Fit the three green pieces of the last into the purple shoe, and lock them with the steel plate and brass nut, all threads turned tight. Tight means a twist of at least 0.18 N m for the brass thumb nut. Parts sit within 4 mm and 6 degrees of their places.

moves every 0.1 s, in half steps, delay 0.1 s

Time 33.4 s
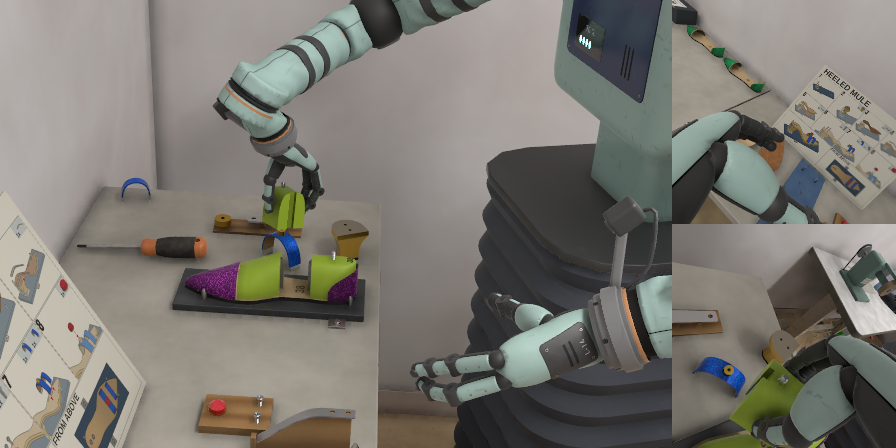C529 R491664561482598498581516557038t513513604i517564605m504564605e522605604 L533618414442536573567469568081t513510603i518411604m503411605e642621413

R513500464515432503500e469476462
R514502466515434503500e474480462
R513504469514440502500e478482462
R511504474513448503500e485490467
R510502481510460502500e490494476
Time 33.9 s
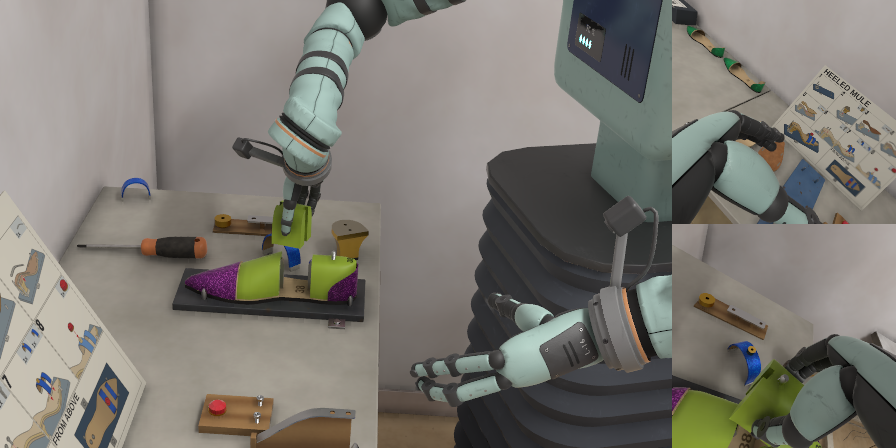C529 R494666551480598501529505595038t513513604i517564605m504564605e514599594 L533618414442536573567469568081t513510603i518411604m503411605e642621413

R507500487507474501500e491492482
R504500495503488501500e493494490
hold
hold
hold
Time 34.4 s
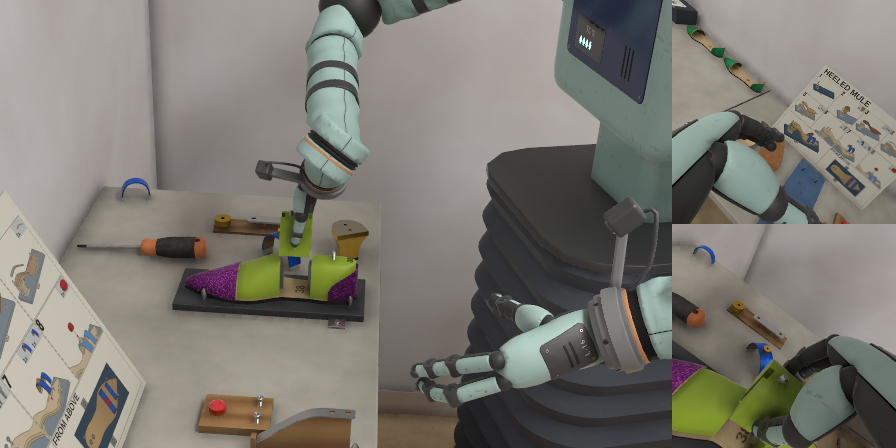C529 R496667548479598502508500600038t513513604i517564605m504564605e512598590 L533618414442536573567469568081t513510603i518411604m503411605e642621413

hold
hold
R504496503
hold
R502496504
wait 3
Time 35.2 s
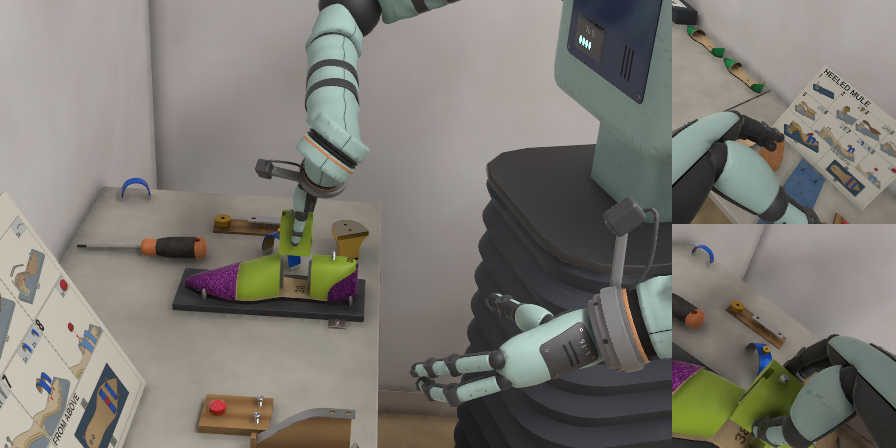C529 R496667548479598502508500600038t513513604i517564605m504564605e512598590 L533618414442536573567469568081t513510603i518411604m503411605e642621413

R502502504499498498500
R502506504
R502508504
R502506504
R502506504500498500500
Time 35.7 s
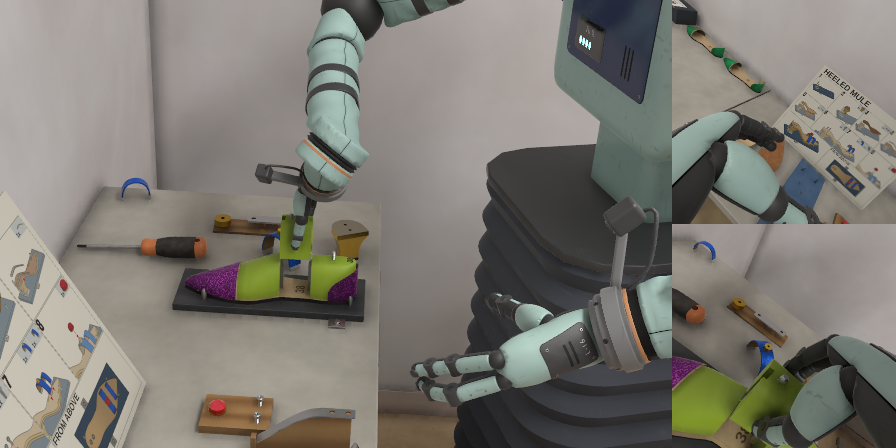C529 R496669549480598501507500600038t513513604i517564605m504564605e513599590 L533618414442536573567469568081t513510603i518411604m503411605e642621413

R503508501
R503508501
R501508502
R501508502
R503508501
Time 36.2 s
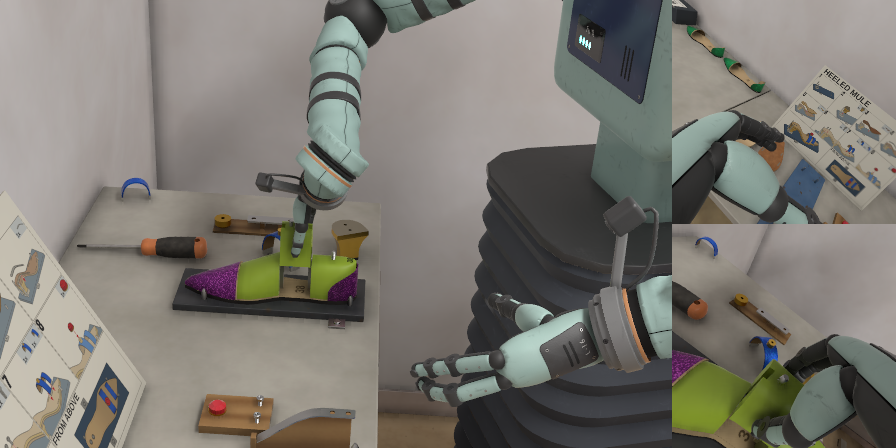C529 R496672549480598501506500600038t513513604i517564605m504564605e514602590 L533618414442536573567469568081t513510603i518411604m503411605e642621413

R503508501
R504510503
R504512503
R501496502
R502494504
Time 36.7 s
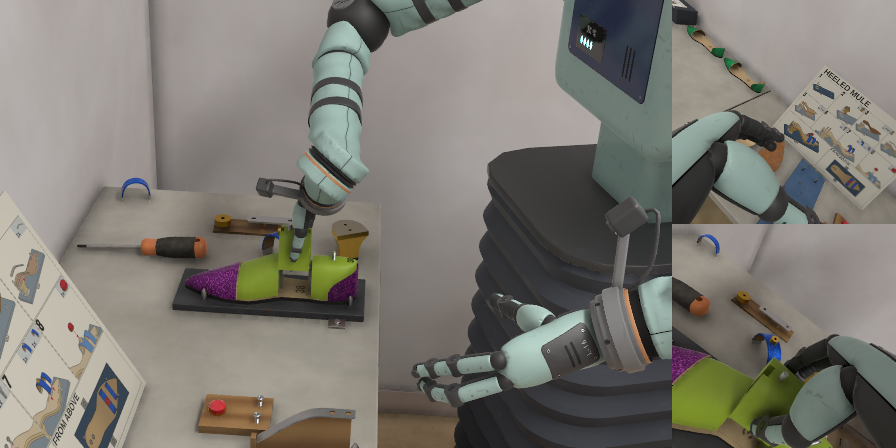C529 R496673548479598501506500600038t514513604i517564605m504564605e515603590 L533618414442536573567469568081t513510603i518411604m503411605e642621413

hold
hold
hold
hold
Rt500534489i501478494m499487496
R502496504
